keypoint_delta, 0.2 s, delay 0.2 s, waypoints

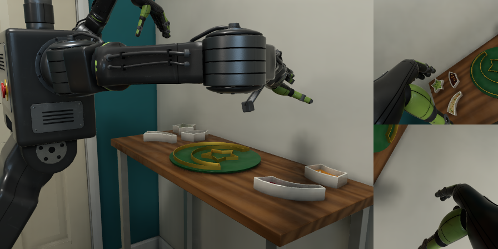R 304 114 938, 84 45 31, -28 -14 95, 96, tips 15 -12 123, 24 105 124, 6 106 125, -10 40 66, -21 39 59. L -119 -67 1227, 0 100 0, -84 0 -55, 96, tips 15 12 123, 21 -106 124, 4 -106 125, -13 -107 122, -28 -104 102. Base. Camera 360, 0 21 98, 100 0 0

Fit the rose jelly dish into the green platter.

R515537475424575452490566460t500500500i499500500r500500501l500500500 L500500501500501500500501501 B500500500
